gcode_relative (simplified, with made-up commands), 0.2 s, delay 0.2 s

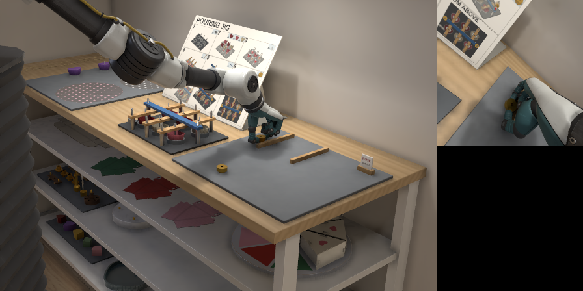R 370 -700 809, 0 0 -100, 78 -63 0, 11, tips 17 28 106, 18 64 108, 6 44 65, -9 40 58, -21 40 52. Base. Camera -1212 -771 1447, 92 11 -38, 13 -99 1

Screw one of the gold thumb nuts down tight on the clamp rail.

G91 G1 X9.4 Y26.5 Z22.1 A0.0 B0.0 C0.6 S0.0
M100 (ring) -0.9 0.7 -0.7
